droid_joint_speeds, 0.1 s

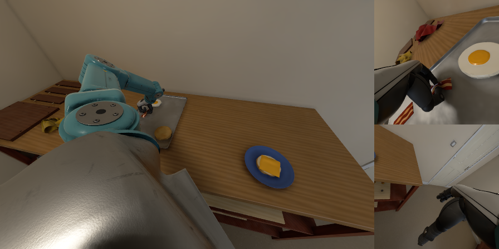R joints 20 77 10 127 72 -87 34, 414 -388 261, 0 0 -100, 100 0 0, 96, tips 15 -12 123, 21 106 124, 4 106 125. L joints 85 93 -120 75 68 -72 131, 191 737 3, 0 0 -100, 72 -69 0, 0, tips 18 -36 107, 19 -51 108, 7 -44 66. Torso joints 343. Base. Head 59 46. Camera 98 69 540, 36 60 -72, 86 -52 0

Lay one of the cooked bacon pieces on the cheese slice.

[0.03, 0.01, -0.04, 0.00, 0.00, 0.01, 0.01, 0.00, 0.000, 0.000, 0.000, 0.000, 0.000, 0.000, 0.000, 0.000, 0.000, 0.08, 0.13, 0.17, 0.12, -0.10, -0.21, -0.09, 1.00, 0.000, 0.000, 0.000, 0.000, 0.000, 0.000, 0.000, 0.000, 0.000, 0.000, 0.000, 0.000, 0.00, 0.00, 0.00]
